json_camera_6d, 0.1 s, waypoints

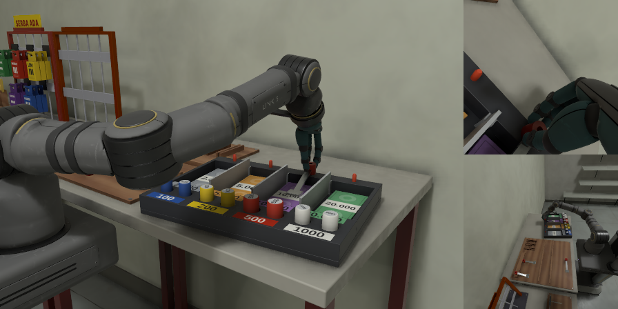R 156 19 868, 2 96 27, 48 -24 84, 11, tips 12 30 105, 19 51 105, 2 56 106. Base. Camera 324, -1 -96 -29
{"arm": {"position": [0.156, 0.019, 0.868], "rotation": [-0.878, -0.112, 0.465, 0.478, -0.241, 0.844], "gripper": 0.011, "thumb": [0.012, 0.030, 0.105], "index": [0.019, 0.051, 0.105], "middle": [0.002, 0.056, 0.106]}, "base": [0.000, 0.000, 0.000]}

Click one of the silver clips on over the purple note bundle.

{"arm": {"position": [0.156, 0.031, 0.871], "rotation": [-0.878, -0.124, 0.462, 0.478, -0.240, 0.845], "gripper": 0.000, "thumb": [0.012, 0.038, 0.103], "index": [0.018, 0.048, 0.105], "middle": [0.003, 0.050, 0.105]}, "base": [0.000, 0.000, 0.000]}
